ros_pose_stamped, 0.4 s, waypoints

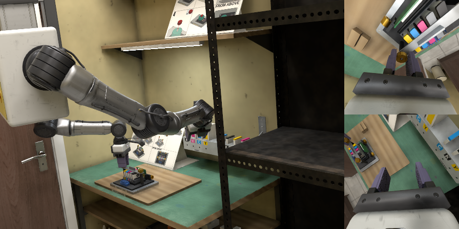R 660 87 246, 15 69 -71, 98 -21 0, 62. L 417 370 106, 0 0 -100, -67 -74 0, 25. Base. Camera -185 -1355 678, 45 87 -20, 87 -47 -10
right_pose: {position: {x: 0.6601, y: 0.0869, z: 0.2459}, orientation: {x: -0.720, y: -0.581, z: -0.297, w: 0.237}}
right_gripper: {position: 0.0618}
left_pose: {position: {x: 0.4169, y: 0.3699, z: 0.1058}, orientation: {x: -0.933, y: 0.361, z: 0.002, w: 0.001}}
left_gripper: {position: 0.0251}
base: {forward: 0.0000, left: 0.0000, turn_left: 0.000}

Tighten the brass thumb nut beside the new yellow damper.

right_pose: {position: {x: 0.6602, y: 0.0869, z: 0.2459}, orientation: {x: -0.720, y: -0.581, z: -0.297, w: 0.237}}
left_pose: {position: {x: 0.4174, y: 0.3698, z: 0.1058}, orientation: {x: -0.857, y: 0.516, z: 0.002, w: 0.001}}
left_gripper: {position: 0.0155}
base: {forward: 0.0000, left: -0.0001, turn_left: -0.001}
